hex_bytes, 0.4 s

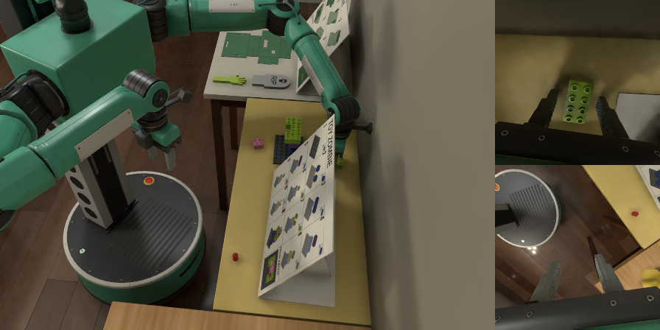R -206 782 703, 1 100 1, 80 0 -61, 51. L 268 1043 932, 0 100 -1, -25 -1 -97, 57. Camera 1061, 0 75 66, 100 0 0

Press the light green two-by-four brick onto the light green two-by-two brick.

8008008008008008008A37FF8018037FA808801FF6
